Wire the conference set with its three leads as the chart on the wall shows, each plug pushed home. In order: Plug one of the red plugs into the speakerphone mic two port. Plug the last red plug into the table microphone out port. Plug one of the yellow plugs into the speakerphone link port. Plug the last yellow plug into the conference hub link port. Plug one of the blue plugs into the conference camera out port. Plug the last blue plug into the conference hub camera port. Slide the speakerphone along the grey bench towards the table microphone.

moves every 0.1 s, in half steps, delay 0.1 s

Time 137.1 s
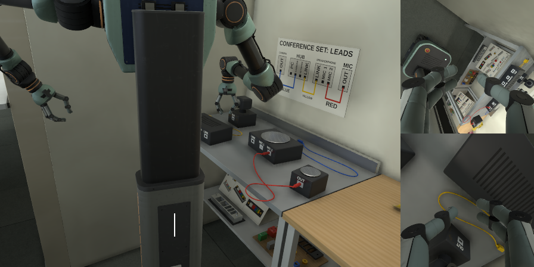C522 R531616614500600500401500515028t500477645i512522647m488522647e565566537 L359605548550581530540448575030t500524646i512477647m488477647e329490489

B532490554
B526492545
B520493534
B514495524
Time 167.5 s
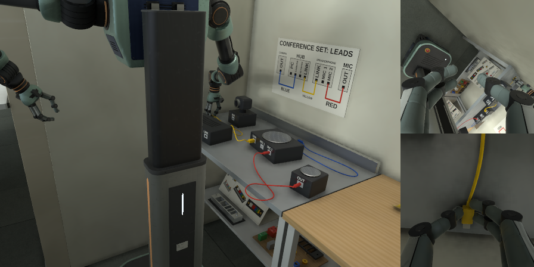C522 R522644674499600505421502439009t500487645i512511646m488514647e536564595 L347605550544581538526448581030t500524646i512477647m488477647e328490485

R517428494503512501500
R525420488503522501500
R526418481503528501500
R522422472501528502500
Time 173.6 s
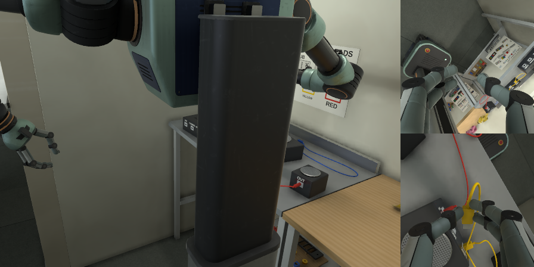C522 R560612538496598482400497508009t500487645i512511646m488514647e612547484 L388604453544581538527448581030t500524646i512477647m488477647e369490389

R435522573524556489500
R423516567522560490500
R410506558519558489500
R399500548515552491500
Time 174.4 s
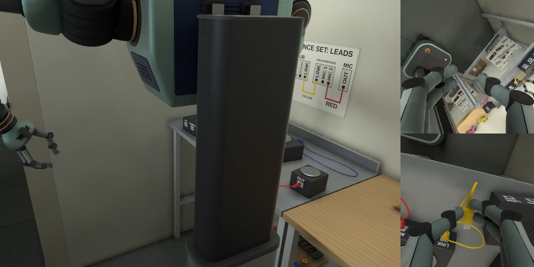C522 R521617560504600505431499572009t500487645i512511646m488515647e559574487 L388605454544581538527448581030t500524646i512477647m488477647e369490389

R391516480
R399520477
R414532487502498499500
R431546504502496499500
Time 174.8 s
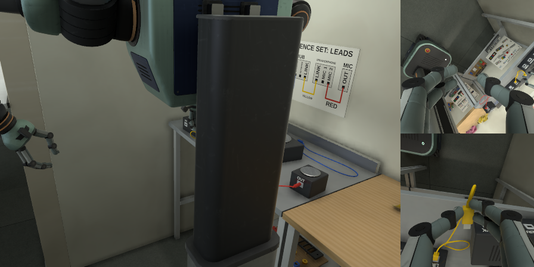C522 R498622557506600506434499575009t500487645i512511646m488515647e535573484 L388605453544581538527448581030t500524646i512477647m488477647e369490389

R464556522
R496556537
R520546552
R533530560
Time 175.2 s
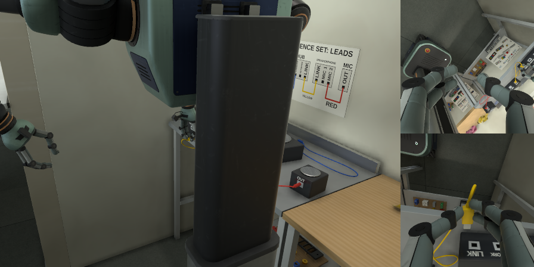C522 R491634562507600506433500574009t500487645i512511646m488515647e528569489 L388605454544581538527448581030t500524646i512477647m488477647e369490389

R531512552
R527504538
R515500517
R506498504
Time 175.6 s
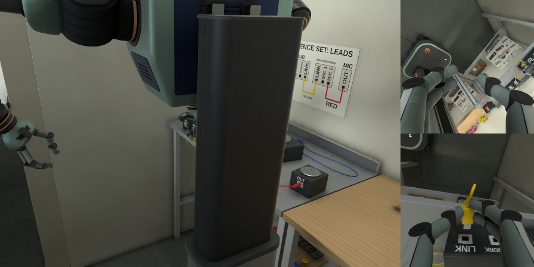C522 R497637573506600506433499574009t500487645i512511646m488515647e530564499 L388605454544581538527448581030t500524646i512477647m488477647e369490389

R504496498501500502500
hold
hold
R517500508499502503500
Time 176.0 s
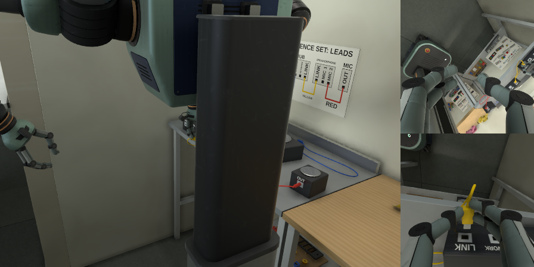C522 R497637573505600507433499574009t500487645i512511646m488515647e530564499 L388605453544581538527448581030t500524646i512477647m488477647e369490389

R529500515498504505500
R529500515
R522498509499502503500
R516498506
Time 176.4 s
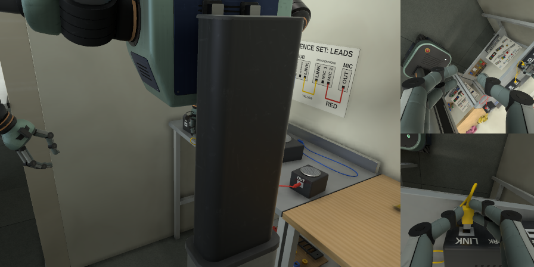C522 R501637576503600506434498575009t500487645i512511646m488515647e533563501 L388605454544581538527448581030t500524646i512477647m488477647e369490389

R511498506
R509498505
R511498504
R511498504
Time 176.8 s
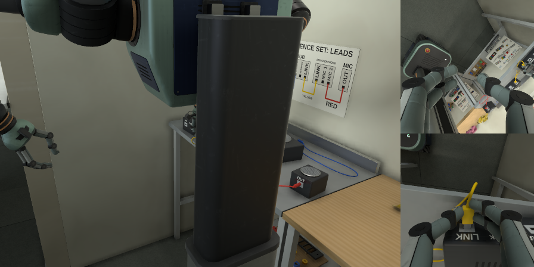C522 R503637577503600505434498575009t500487645i512511646m488515647e535563503 L388605453544581538527448581030t500524646i512477647m488477647e369490389

hold
hold
R502498499
R495498494
R488500488
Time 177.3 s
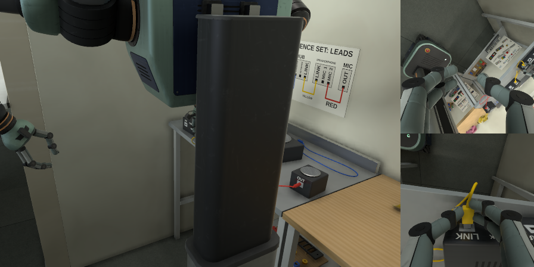C522 R503637577503600505434498575009t500487645i512511646m488515647e535563503 L388605453544581538527448581030t500524646i512477647m488477647e369490389

R484498485
hold
R497498495
hold
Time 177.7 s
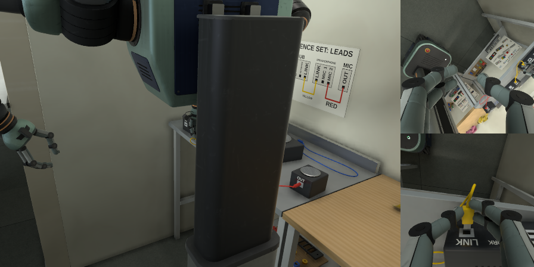C522 R500637575503600506435498576009t500487645i512511646m488515647e533563501 L388605454544581538527448581030t500524646i512477647m488477647e369490389

hold
R511500504501500502500
R517502508504500503500
R517502508504500503500
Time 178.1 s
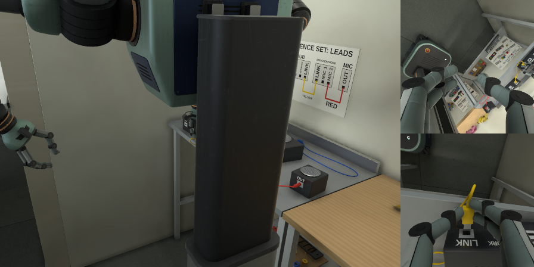C522 R500637575503600506434497575009t500487645i512511646m488515647e533563501 L388605454544581538527448581030t500524646i512477647m488477647e369490389

R513498505
R511496506
R511498506
hold
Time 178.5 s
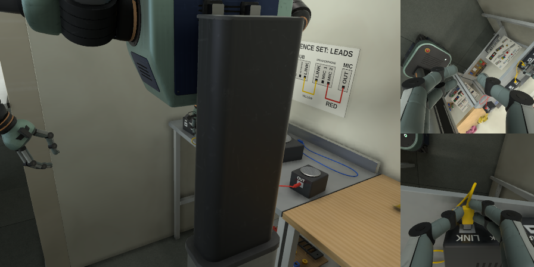C522 R503637576501600507434495575008t500487645i512510646m488515647e535564501 L388605453544581538527448581030t500524646i512477647m488477647e369490389

hold
hold
R502500499
R495500494
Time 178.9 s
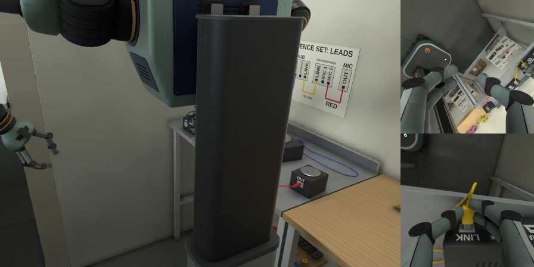C522 R503637577501600507434495575008t500487645i512510646m488515647e536564502 L388605453544581538527448581030t500524646i512477647m488477647e369490389

R488500488
R485498487
R489496490
hold
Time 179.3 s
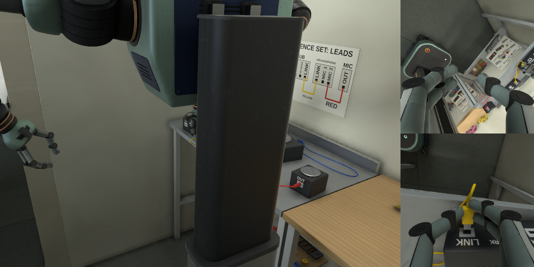C522 R501638575501600507435495575008t500487645i512510646m488515647e534564500 L388605454544581538527448581030t500524646i512477647m488477647e369490389

hold
hold
R513494505498500505500
R520490510498500510500
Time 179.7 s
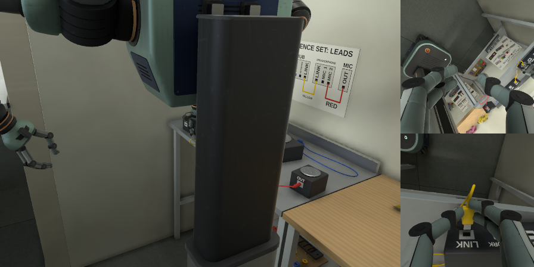C522 R500637574501600507435495575008t500487645i512510646m488515647e534564500 L388605454544581538527448581030t500524646i512477647m488477647e369490389

R520492510
R514496507
R511498504
R511498506
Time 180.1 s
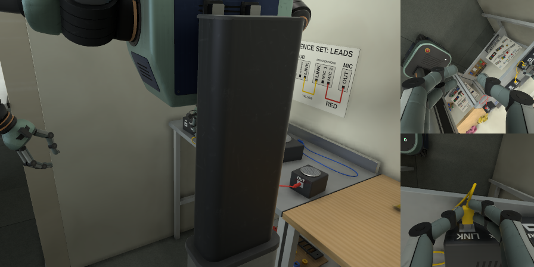C522 R503636576497600506435493576008t500487645i512510646m488515647e537564501 L388605454544581538527448581030t500524646i512477647m488477647e369490389

hold
hold
hold
R511496504
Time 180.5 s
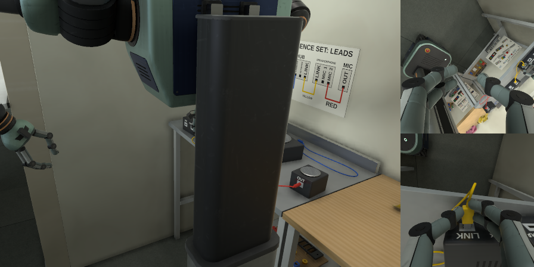C522 R503636577497600506435493575008t500487645i512510646m488515647e538564502 L388605453544581538527448581030t500524646i512477647m488477647e369490389

R511496506
R518498509
R520498510503500501500
R519498509512502507500
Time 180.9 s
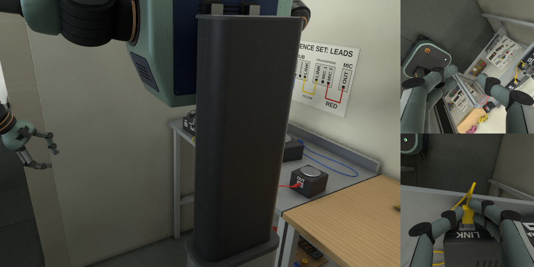C522 R504636577497600506435493575008t500487645i512510646m488515647e538564502 L388605453544581538527448581030t500524646i512477647m488477647e369490389

R520498506521502512500
R520498504518500509500
R517498508505500502500
R511500510491500491500
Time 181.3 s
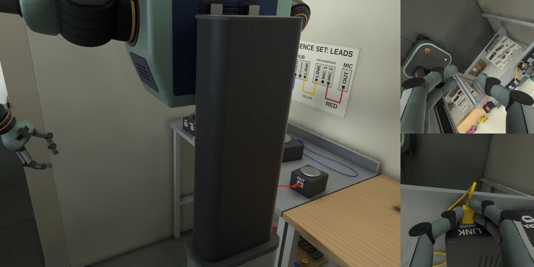C522 R505636578490598515436482574008t500487645i512510646m488515647e544569496 L388605453544581538527448581030t500524646i512477647m488477647e369490389

R510498511482500484500
R507498510476500482500
R507498510475500481500
R511496508484500485500
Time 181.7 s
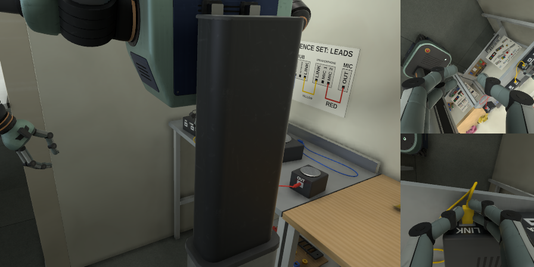C522 R505636578497600504435496576008t500487645i512510646m488515647e538562505 L388605453544581538527448581030t500524646i512477647m488477647e369490389

R512496507
R516498506508500503500
R518498505519500511500
R519498502519500511500
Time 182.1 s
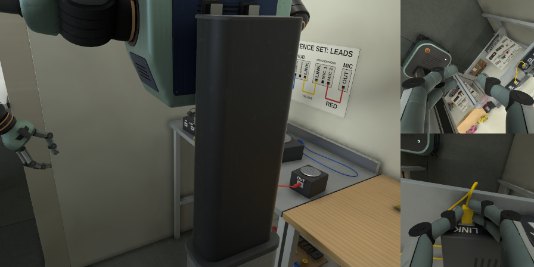C522 R505636579502600498435503576008t500486645i512509645m488514647e535557509 L388605454544581538527448581030t500524646i512477647m488477647e369490389

hold
hold
hold
R506498504t500523488m500480491
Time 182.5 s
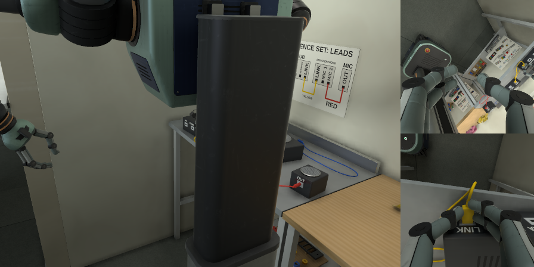C522 R506636578496600505435493575008t500487645i512509645m488515647e539563503 L388605453544581538527448581030t500524646i512477647m488477647e369490389

R503498501t500518491i500488495m500484493
R503498501t500505497i500500499m500495497
R503498501t500493500i500511501m500506499
Rt500490500i500514501m500508499
